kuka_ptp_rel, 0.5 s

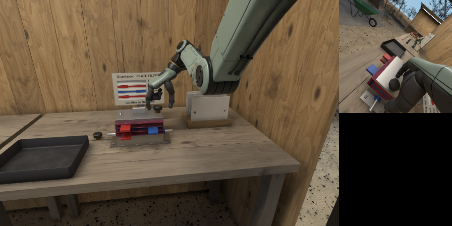R joints 60 35 69 38 -104 -86, 469 -441 982, 0 0 -100, 82 57 0, 50, tips 20 9 148, 20 105 149, 8 52 89, -13 48 79. Torso joints 763. Base. Camera 158 280 1261, 32 -87 -37, -94 -35 0

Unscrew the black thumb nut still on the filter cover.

PTP_REL {A1 2.86, A2 -3.07, A3 5.14, A4 0.54, A5 -3.34, A6 -0.90}
GRIP(50.0)
SET_middle({middle_x 0.0, middle_y 0.0, middle_z 1.6})
